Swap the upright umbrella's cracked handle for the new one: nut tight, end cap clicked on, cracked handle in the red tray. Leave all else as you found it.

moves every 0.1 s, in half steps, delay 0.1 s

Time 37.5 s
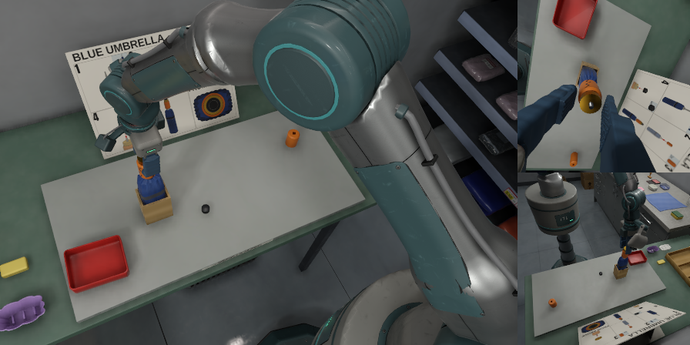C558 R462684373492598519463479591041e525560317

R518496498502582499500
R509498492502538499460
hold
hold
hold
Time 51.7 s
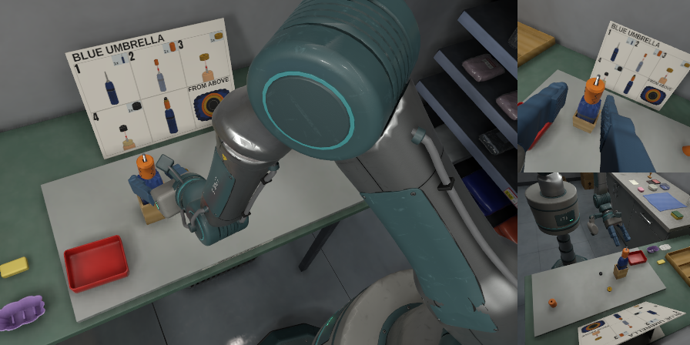C558 R473683363454558567583499556054e524554307

hold
R503496501
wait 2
R499498503
R491506518
R481516535
R476520543
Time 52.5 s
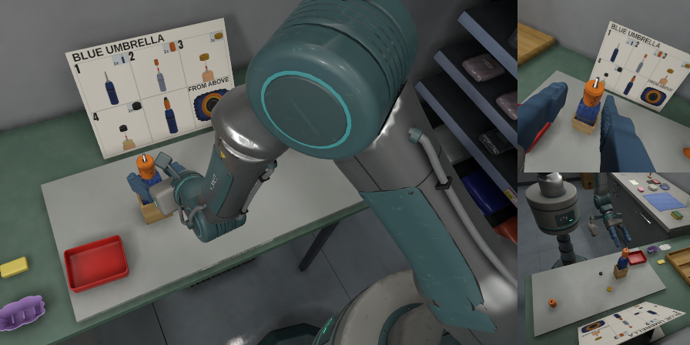C558 R471684365455558568583499556054e524555307

R474518537
R477512530
R480510524
R489504515499500503500
hold
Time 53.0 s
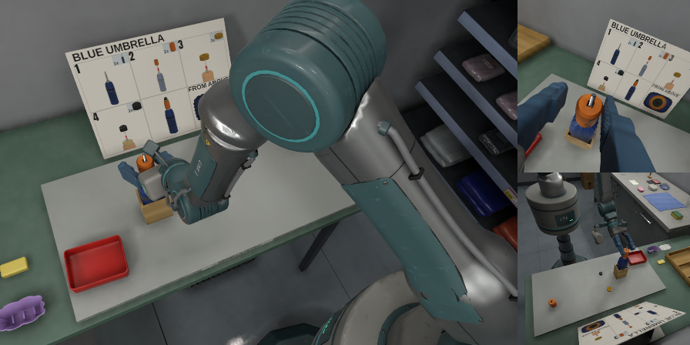C558 R465688374455558568583499556054e521561313

hold
hold
hold
R502498499500500500460
R502498499500500500460
R502498499500500500460
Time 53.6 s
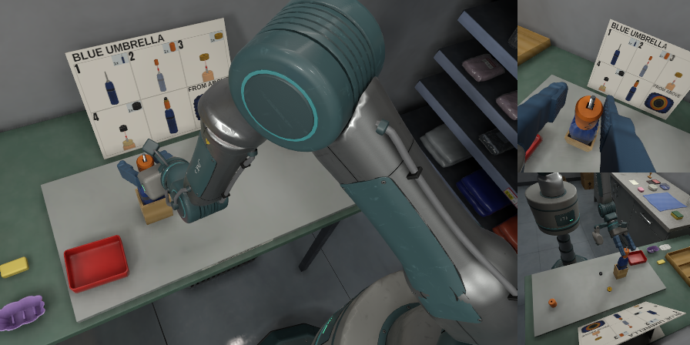C558 R465688374454558567583500556054e521562313

R503498501500500500460
R504498499500500500490
R504498499500500500490
R502498499500500500490
R502498499
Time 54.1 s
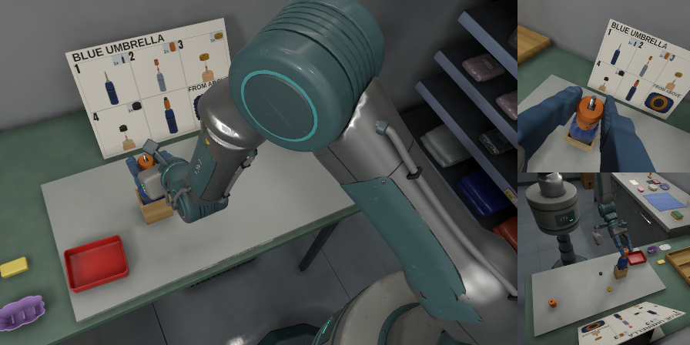C558 R465689374454558567583500556033e521562313

hold
hold
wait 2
R503476501
R503450501
R503418501
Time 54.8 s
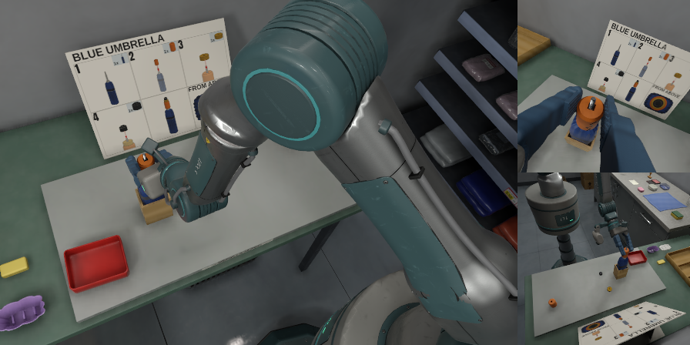C558 R464686374454558567583500556033e521561313

R503402498
R503412498
R500436493501500502500
R493474476501498502500
R486506451500494500500
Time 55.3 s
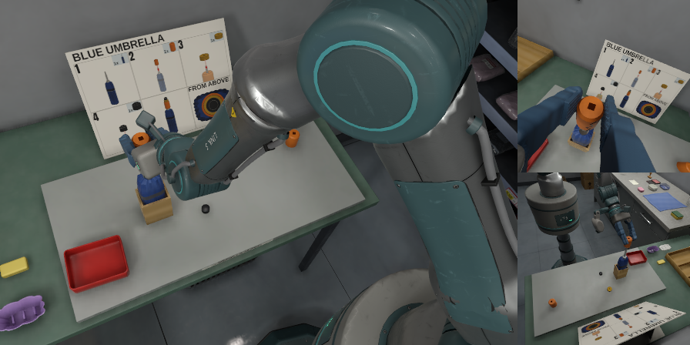C558 R465667373454558567583501556033e532547306

R482542420499490498500
R477568399499488498500
R476592398501488502500
R480608407502488503500
R485620415501484502500
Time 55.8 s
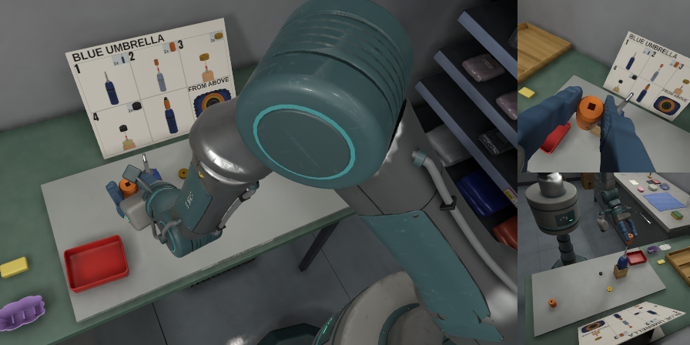C558 R459683352449558564578500563033e521553300

R490620419499480498500
R490610422498480497500
R487596429498482497500
R485580443499484498500
R483564458497488499500
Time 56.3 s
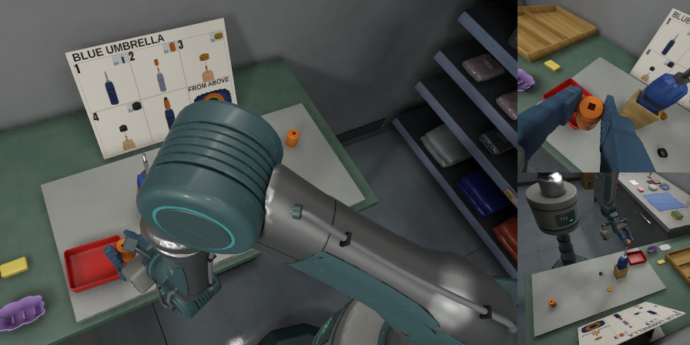C558 R454711332441559555567499574033e502577295

R483542475498492501500
R486524487499496503500
R492510496
hold
hold
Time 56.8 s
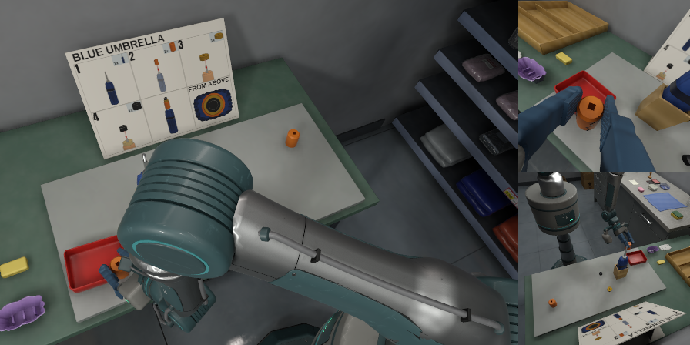C558 R450720328437558552564500577033e497588293

hold
hold
R481502511
R457508522
R435518535
R428524537500498500500
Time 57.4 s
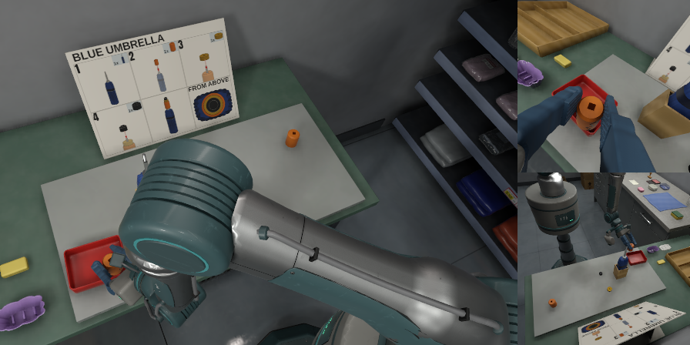C558 R445721331437558552564500577033e497590294

R441536531
R465546519
R488550508
R498544501
R504536499
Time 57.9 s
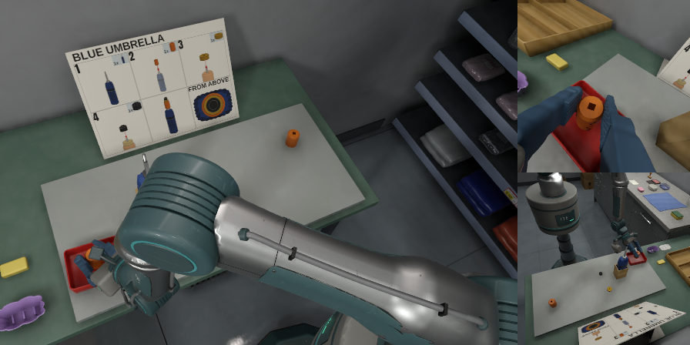C558 R433732337437558552563500577033e494601297

R504526499
R504514499
hold
hold
R503502498500500500510
R503502498500500500508
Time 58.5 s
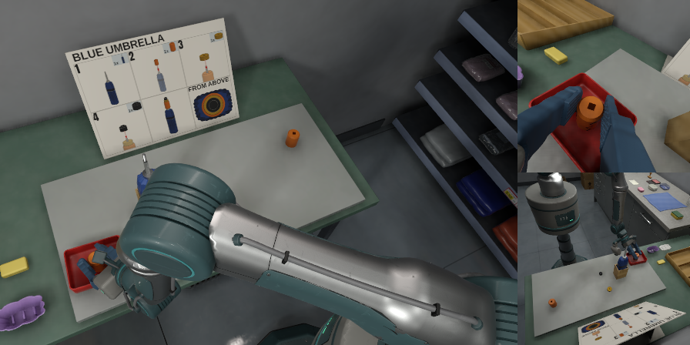C558 R433737337437558552563500577033e493607298

hold
R503496501
R506482501
R509460503
R511440502
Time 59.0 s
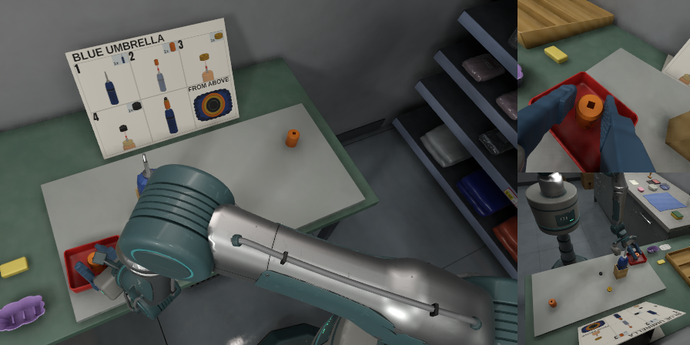C558 R434737336437558552563500577041e493607297

R512430499
R523434506500502500500
R546448517502506499500
R578462536502512496500
R608472552501518494500
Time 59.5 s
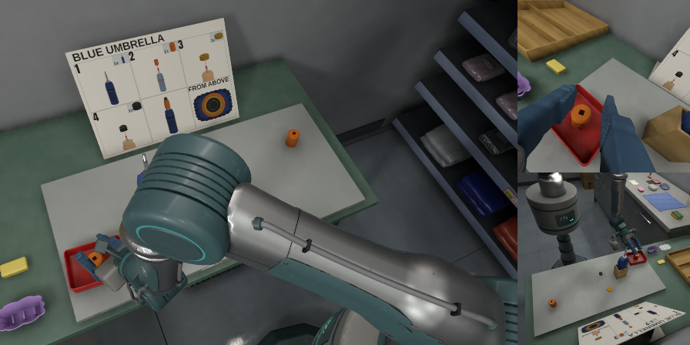C558 R439723338438558553564499577041e497592298

R629478564502524492500
R638486570503528493500
R636490571503530493500
R638496573503530493500
R635496577505532494500
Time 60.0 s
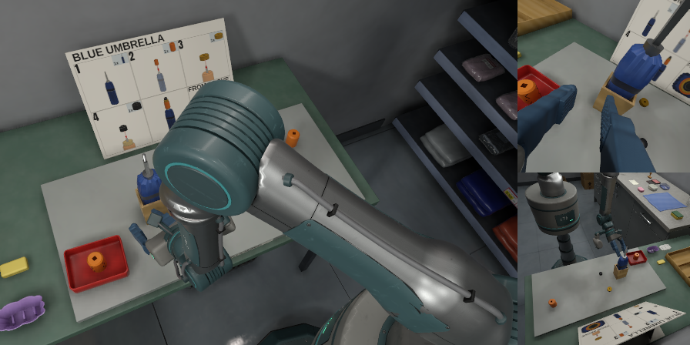C558 R469718353453561564578495563041e504585310

R638500580507534495500
R633504583508534497513
R629506588509536499500
R624508592506536501500
R620510597502534503500
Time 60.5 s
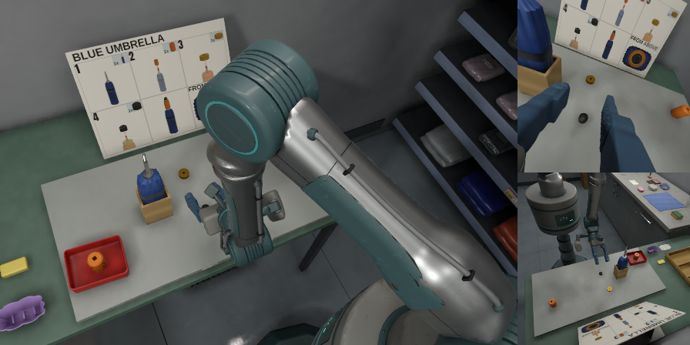C558 R502719374474559577592490539054e514587328

R619508598499532506500
R620508597497532507500
R620506592496530505500
R620508590496528505500
R614508584499526506500
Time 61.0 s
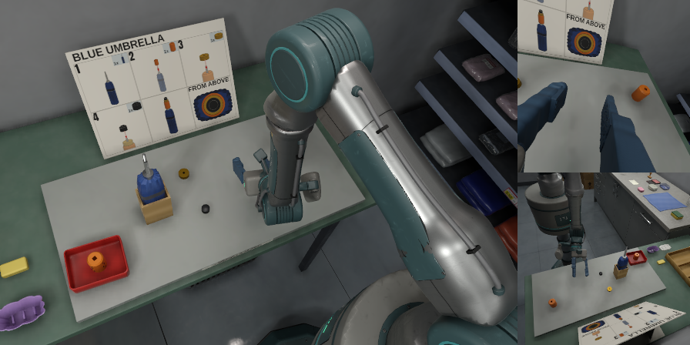C558 R532722398494559581599494512054e535589349

R605512575500524507500
R588514564501522504500
R568516553502518503500
R546516541504512502500
R527516528
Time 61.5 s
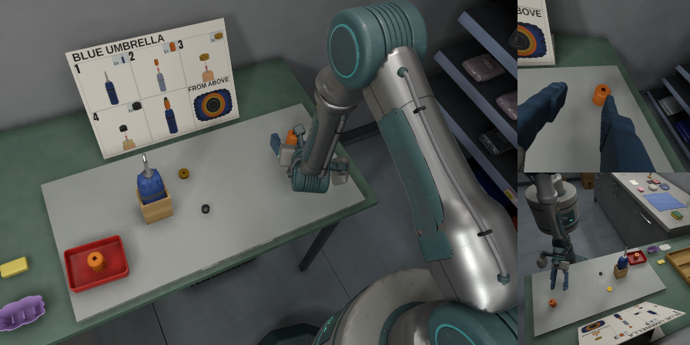C558 R557725418506559580600499493054e555593360

R513510515501504502500
hold
hold
hold
hold
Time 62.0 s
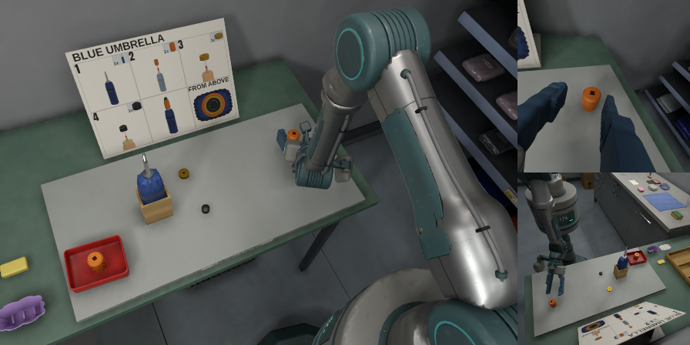C558 R561728422509559581599500489054e558596362

hold
R498496497
R497496495
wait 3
R502512511
R504530527
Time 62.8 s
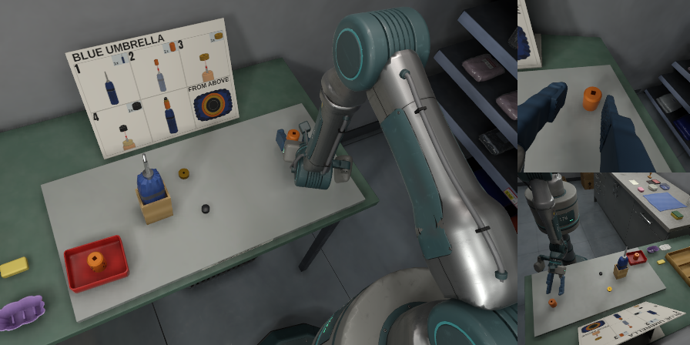C558 R561728422509559581599500489054e558596362

R505540535
R505538533502500499500
R503532525
R500526522
R499522520
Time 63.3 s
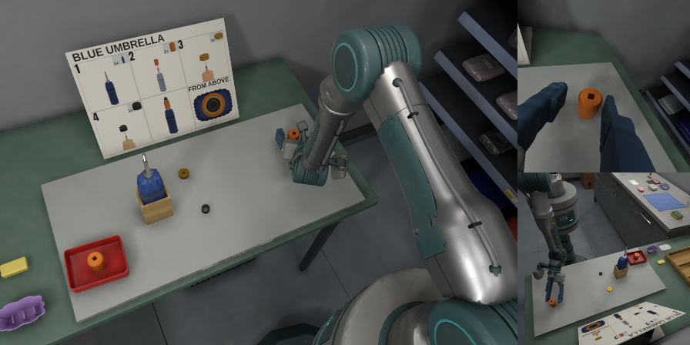C558 R562737430509558581599500489054e560606365

R498520518
R498514508
hold
hold
R501496497500500500460
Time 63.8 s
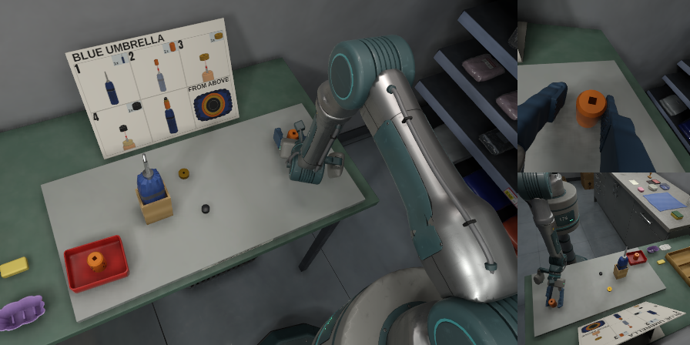C558 R561742433509558581599500489054e560611366

R501496497500500500460
R501496497500500500460
R501496497500500500460
R499498498500500500490
R499498498500500500490
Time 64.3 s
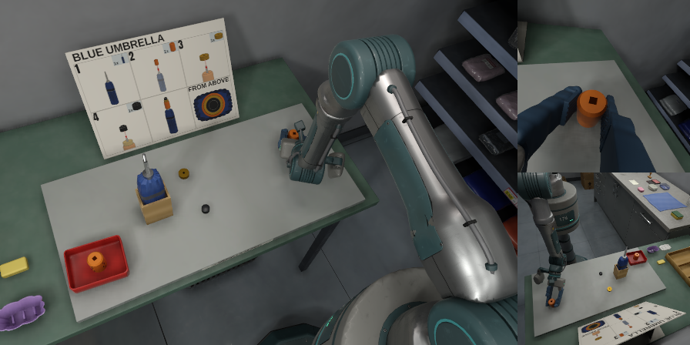C558 R561742433509558581599500489034e560611366

R501496497500500500490
hold
hold
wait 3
R497474495
R490450492
